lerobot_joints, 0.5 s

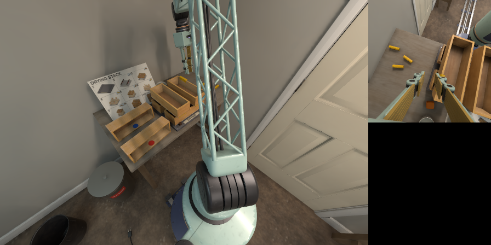R joints 34 39 81 -9 71 -42, 670 -498 241, -24 -1 -97, -18 98 4, 35. Torso joints 64. Base. Camera 36 156 690, 47 -45 -76, -69 -72 0
{"j1.pos": 34.4, "j2.pos": 39.3, "j3.pos": 80.9, "j4.pos": -8.8, "j5.pos": 71.3, "j6.pos": -41.5, "grip.pos": 20, "t1.pos": 64.4, "forward.pos": 0.0, "left.pos": 0.0, "turn_left.pos": 0.0}

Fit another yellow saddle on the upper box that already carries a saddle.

{"j1.pos": 40.8, "j2.pos": 39.3, "j3.pos": 80.8, "j4.pos": -8.8, "j5.pos": 65.7, "j6.pos": -68.7, "grip.pos": 20, "t1.pos": 64.4, "forward.pos": 0.1, "left.pos": 0.0, "turn_left.pos": 0.0}
